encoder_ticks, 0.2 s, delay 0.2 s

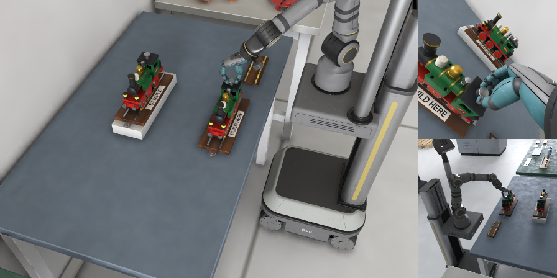R joints -46 1 4 111 -36 48 67, 381 274 152, -2 0 -100, 100 3 -2, 15, tips 11 25 104, 20 52 105, 5 52 105. Torso joints 465. Base. Camera 100 1338 1061, 22 -64 -74, -95 -31 -1
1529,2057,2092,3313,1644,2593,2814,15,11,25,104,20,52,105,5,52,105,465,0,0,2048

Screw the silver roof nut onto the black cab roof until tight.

1466,2297,2095,3010,1642,3062,3367,0,14,37,101,19,46,103,5,45,102,465,0,0,2048
